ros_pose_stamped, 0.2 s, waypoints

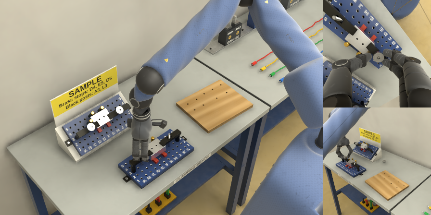R 578 196 958, 0 0 -100, -72 69 0, 29, tips 0 -27 176, 15 25 178, -15 25 178. Base. Camera -259 766 2155, 57 -44 -70, -61 -79 1
pose: {position: {x: 0.5784, y: 0.1963, z: 0.9583}, orientation: {x: 0.391, y: -0.920, z: -0.002, w: 0.000}}
gripper: {position: 0.0294}
thumb: {thumb_x: 0.0000, thumb_y: -0.0266, thumb_z: 0.1761}
index: {index_x: 0.0152, index_y: 0.0252, index_z: 0.1780}
middle: {middle_x: -0.0152, middle_y: 0.0253, middle_z: 0.1778}
base: {forward: 0.0000, left: 0.0000, turn_left: 0.000}

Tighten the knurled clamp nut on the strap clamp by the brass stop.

pose: {position: {x: 0.5784, y: 0.1962, z: 0.9584}, orientation: {x: 0.391, y: -0.920, z: -0.002, w: 0.001}}
gripper: {position: 0.0218}
thumb: {thumb_x: 0.0000, thumb_y: -0.0220, thumb_z: 0.1761}
index: {index_x: 0.0152, index_y: 0.0217, index_z: 0.1780}
middle: {middle_x: -0.0152, middle_y: 0.0228, middle_z: 0.1777}
base: {forward: 0.0001, left: 0.0000, turn_left: 0.000}
